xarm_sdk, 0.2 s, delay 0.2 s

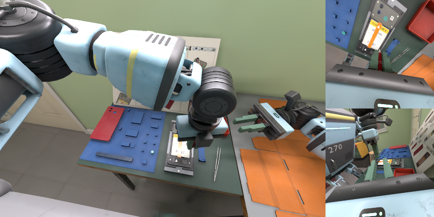R 477 -191 111, -32 95 0, 95 32 0, 20. L 407 -52 77, 0 0 -100, 25 -97 0, 10. Base. Head 9 49. Camera 223 12 438, 65 10 -75, 15 -99 0
right.set_servo_cartesian([476.8, -191.3, 111.0, -108.0, -89.9, 36.9])
right.set_gripper_position(152)
left.set_servo_cartesian([406.8, -51.8, 77.3, 179.9, 0.2, 14.5])
left.set_gripper_position(77)
base.move(0.0, 0.0, 0.0)
head.move(8.7, 48.6)

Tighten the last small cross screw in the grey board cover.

right.set_servo_cartesian([476.7, -191.4, 111.2, -23.3, -89.9, -47.9])
left.set_servo_cartesian([425.9, -52.5, 78.2, 179.9, 0.3, 65.4])
left.set_gripper_position(0)
base.move(-0.1, 0.0, 0.0)
